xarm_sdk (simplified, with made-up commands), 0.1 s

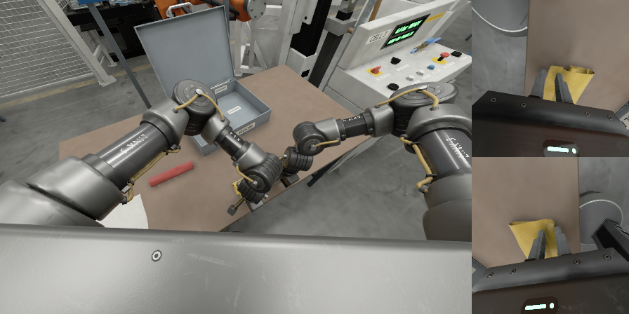R 413 -160 844, 9 12 -99, -83 -53 -14, 20. L 324 -36 843, 15 3 -99, 84 53 14, 20. Base. Head 2 58. Camera 119 2 1491, 53 2 -85, 4 -100 0
right.set_servo_cartesian([413.1, -160.4, 843.7, -172.0, 3.0, -57.0])
right.set_gripper_position(154)
left.set_servo_cartesian([323.9, -36.4, 842.8, 171.8, 3.0, 121.8])
left.set_gripper_position(152)
base.move(0.0, 0.0, 0.0)
head.move(2.1, 58.0)

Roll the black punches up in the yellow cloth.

right.set_servo_cartesian([416.0, -159.2, 847.4, -172.2, 2.5, -57.0])
right.set_gripper_position(308)
left.set_servo_cartesian([325.7, -34.9, 847.5, 172.3, 2.7, 122.3])
left.set_gripper_position(306)
head.move(2.2, 58.1)
